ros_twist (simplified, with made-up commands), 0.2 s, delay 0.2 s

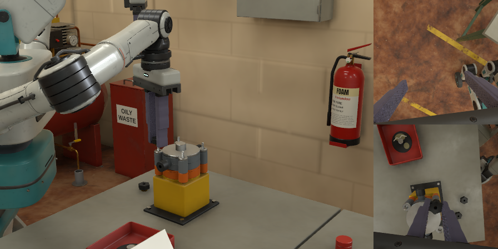R 425 -137 175, 0 0 -100, -55 84 0, 26. L 351 445 296, 0 0 -100, 0 -100 0, 128. Camera 484 -1299 572, 1 95 -30, 100 -1 -2

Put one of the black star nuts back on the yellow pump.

right_twist: {linear: {x: -0.001, y: 0.001, z: -0.018}, angular: {x: 0.00, y: 0.00, z: 0.00}}
right_gripper: {position: 0.000}
left_twist: {linear: {x: 0.000, y: 0.000, z: 0.000}, angular: {x: 0.00, y: 0.00, z: 0.00}}
left_gripper: {position: 0.128}
